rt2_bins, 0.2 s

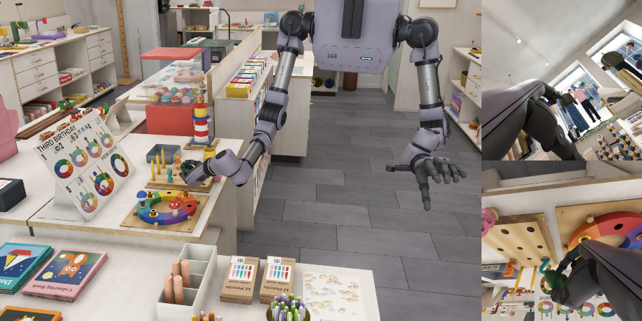R 429 -497 107, -40 -91 9, 34 -24 -91, 15, tips 15 25 124, 22 65 125, 5 44 67, -12 42 60, -27 38 54. L 602 333 269, 84 29 -45, -42 -16 -89, 96, tips 15 12 123, 26 -105 124, 5 -106 125, -16 -106 122, -40 -102 103. Base. Camera 1654 290 779, -83 -38 -41, -42 91 -1

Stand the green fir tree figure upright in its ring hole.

0 131 126 130 132 154 143 255 128 128 128 128 128 128 128 128 128 128 128 128 128 128 128 128 128 128 128 128 128 0 128 128 128 128 128 128 128 128 128 128 128 128 128 128 128 128 128 128
